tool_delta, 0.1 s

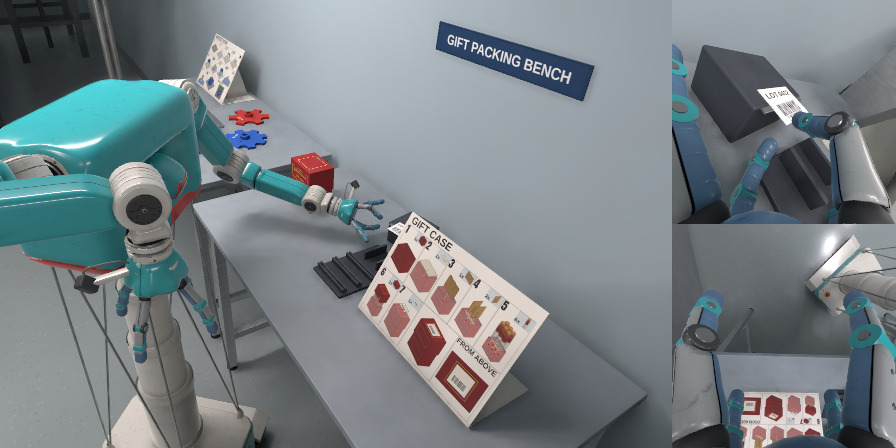R -236 529 522, -1 100 1, 20 -1 98, 126, tips 0 -73 123, 72 0 123, 0 72 123, -72 0 123. L 161 828 1257, 94 17 -30, 11 -97 -20, 24, tips 0 19 123, 96 0 109, 0 -18 123, -93 0 111. Base. Camera 916, 2 56 83, 100 -4 0

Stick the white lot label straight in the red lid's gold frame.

R500500500t500500500m500500500 L497498517500501500501t500500500i500500500m500500500r497500497 B500500500
